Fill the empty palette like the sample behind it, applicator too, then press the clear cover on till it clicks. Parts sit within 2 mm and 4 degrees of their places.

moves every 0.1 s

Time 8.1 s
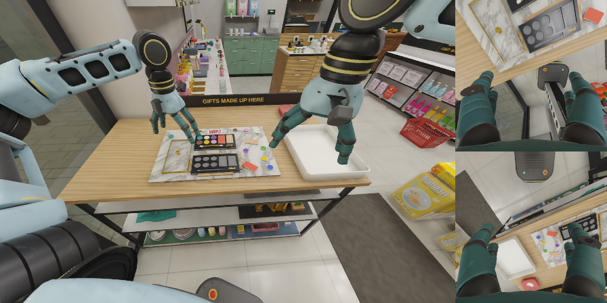C544 R543553310500600500407500536112t519434631i519566631m481566631r481434631e594512254 L461574348500600500593500464111t519566631i519434631m481434631r481566631e402532301 E521545

R501500498 L501499498
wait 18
B503500503
B510501511
B520502522
L500501502 B531503533
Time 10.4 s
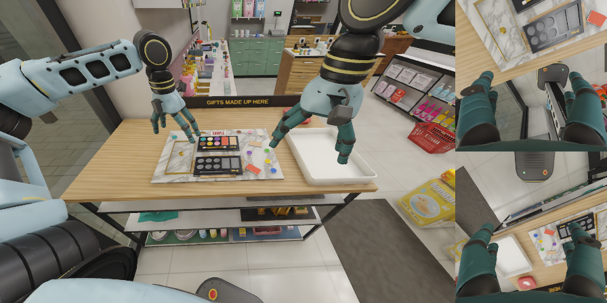C544 R543553311500600500407500536112t519434631i519566631m481566631r481434631e594512254 L461573349500600500593500464111t519566631i519434631m481434631r481566631e403532303 E521545

B540504543
B547505550
R500500501 B552506556
B555507559
B555507560
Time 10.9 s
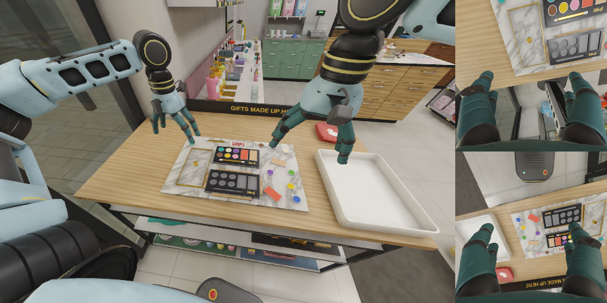C544 R543553310500600500407500536112t519434631i519566631m481566631r481434631e594512250 L461574348500600500593500464111t519566631i519434631m481434631r481566631e402532301 E521545

B553507558
B550506554
B545505548
B538504540
B528503531
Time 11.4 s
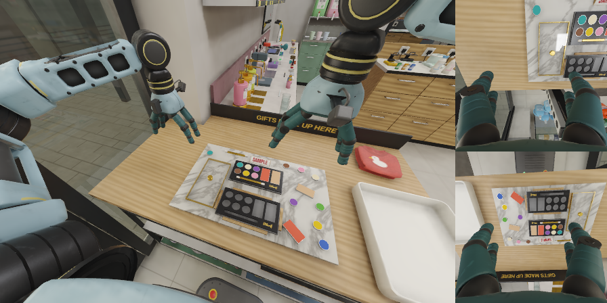C545 R543553309500600499407500536112t519434631i519566631m481566631r481434631e594512251 L461574348500600499593500464111t519566631i519434631m481434631r481566631e402532300 E521545

B518502520
hold
hold
hold
hold
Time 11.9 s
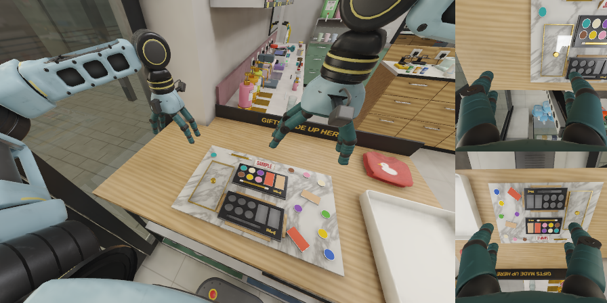C544 R543553310500600500407500536112t519434631i519566631m481566631r481434631e595512255 L461573348500600500593500464111t519566631i519434631m481434631r481566631e402532302 E521545

hold
L501501502
hold
hold
hold
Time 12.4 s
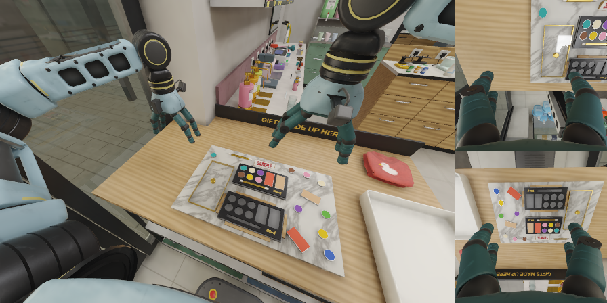C545 R543553310500600500407500536112t519434631i519566631m481566631r481434631e594512254 L461574348500600500593500464111t519566631i519434631m481434631r481566631e402532301 E521545

hold
hold
hold
E491503
E469511
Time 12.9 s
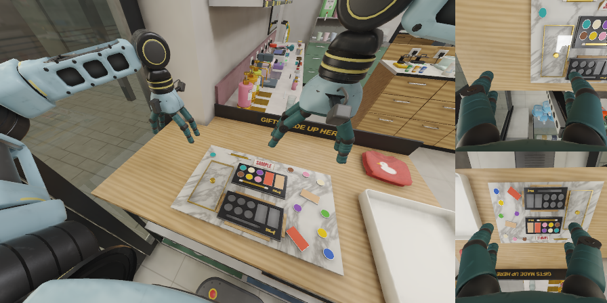C545 R542553311500600500406500534112t519434631i519566631m481566631r481434631e594512256 L459574348500600499594500466111t519566631i519434631m481434631r481566631e401532300 E520545

E441521
E422528
E425527
E448519
hold
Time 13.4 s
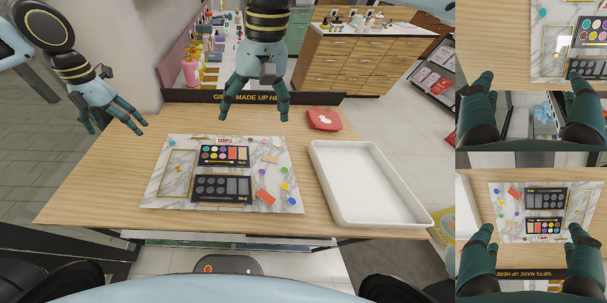C551 R514551321500600500400500502112t519434631i519566631m481566631r481434631e581510286 L424572330500600500600500498111t519566631i519434631m481434631r481566631e384529265 E501552

hold
hold
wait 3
L501500499
R501505499e499506501 L501504499e501505501
R501513499e499514501 L501513499e501513501
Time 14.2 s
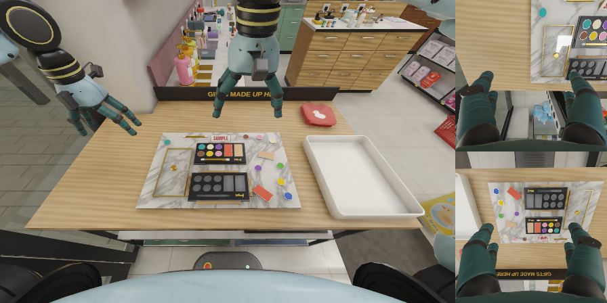C552 R512551321500600500400500500112t519434631i519566631m481566631r481434631e580509288 L422572328500600500600500500111t519566631i519434631m481434631r481566631e383529263 E500552

R501523499e500523501 L501522498e500522501
R501530499e501528501 L501530499e500527501
R501532499e501530502 L501532499e500529501
R502530498e501529501 L501530499e500528501
R502526498e500527500 L501526499e500527501
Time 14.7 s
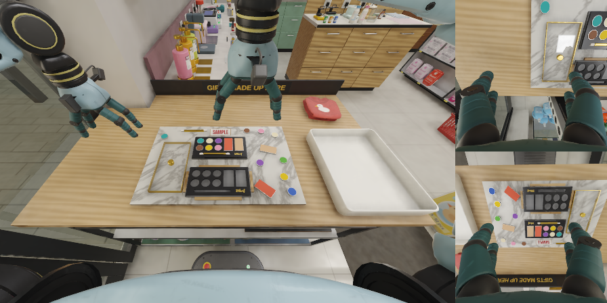C552 R512553321500600500400500500112t519434631i519566631m481566631r481434631e580509288 L422573328500600499600500500111t519566631i519434631m481434631r481566631e383529263 E500552

R502520498e499525499 L501520499e501524501
R501512499e498518499 Le502517501
R501505499
hold
hold
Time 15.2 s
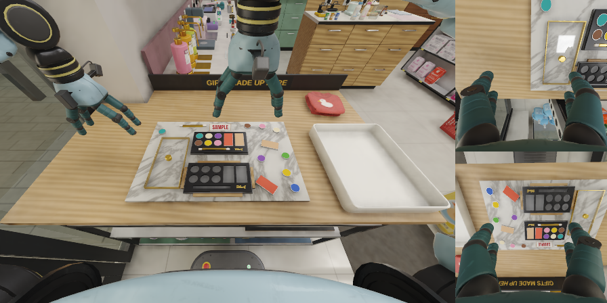C552 R512550321500600500400500500112t519434631i519566631m481566631r481434631e580509287 L422571328500600500600500500111t519566631i519434631m481434631r481566631e383529263 E500552

R504502498500498500500t500504500i500496500m500496500r500504500 L505502494500502500500t500495500i500505500m500505500r500495500
R507504498500496500500t500512500i500488500m500488500r500512500 L510506490500504500500t500488500i500512500m500512500r500488500
R514509498500491500500 L518511481500508500500t500488500i500512500m500512500r500488500
R520513497500487500500t500511500i500489500m500489500r500511500 L526516473500511501500t500489500i500511500m500511500r500489500
R527519496500482500500t500511499i500490499m500490499r500510499 L531519467500513501500t500489500i500511500m500511500r500489500
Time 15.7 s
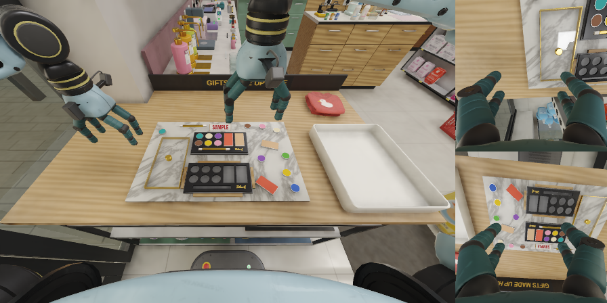C552 R517554321500600500401500489090t519448631i519553631m481553631r481447631e584511287 L428575322500600500600500490089t519552631i519447631m481447631r481553631e382531262 E500552

R532522495500480500500t500511497i500489499m500489499r500511499 L533520466500512500500t500489496i500511498m500511498r500489498
R536527495500478500500t500511491i500489494m500489494r500511494 L526516472500509499500t500489491i500511494m500511494r500489494
R538530495500477500500t500517483i500487487m500487487r500513487e535520491 L519511480500506499500t500485484i500512487m500512487r500488487
R540536495500477500500t500515484i500484483m500484483r500516483e536522489 L510506489t500485484i500516483m500516483r500484483
R540540495500478500500t500512488i500486485m500486485r500514485 Lt500488487i500514485m500514485r500486485
